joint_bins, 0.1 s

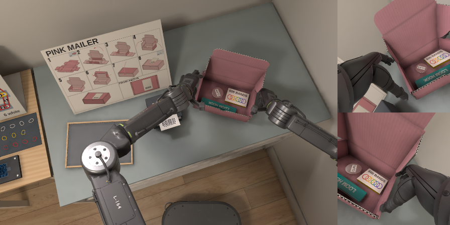R joints 59 40 -79 91 33 -57 84, 597 -150 878, 6 24 -97, 96 -27 -1, 59, tips 13 -9 103, 13 89 104, 5 37 62, -9 33 56, -18 33 50. L joints 74 35 -93 84 51 -35 55, 631 82 929, 8 -25 -96, -95 26 -15, 81, tips 13 11 103, 20 -89 104, 5 -90 105, -9 -34 56, -18 -33 50. Torso joints 772. Base. Camera 236 188 1888, 30 0 -95, 0 -100 0

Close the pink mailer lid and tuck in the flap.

128 128 128 128 128 128 128 141 128 128 128 128 128 128 128 128 128 128 128 128 128 128 128 128 128 128 128 128 128 128 255 128 128 128 128 128 128 128 128 128 128 128 128 128 128 128 128 128 128 128
